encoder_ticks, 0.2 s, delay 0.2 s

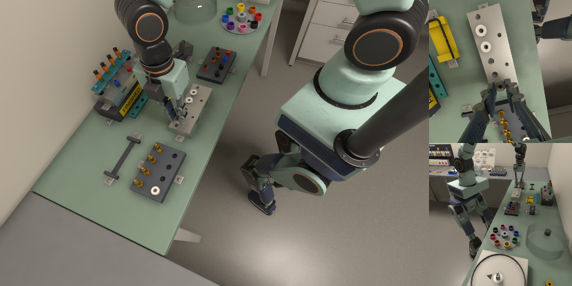R joints -14 31 45 116 -31 45 -37, 300 337 942, 0 1 -100, -91 -42 -1, 21. Torso joints 376. Camera -26 465 1430, 35 -27 -90, -68 -73 -5
1890,2403,2565,3367,1693,2556,1630,21,376

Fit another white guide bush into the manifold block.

1984,2390,2582,3395,1690,2550,1564,0,376
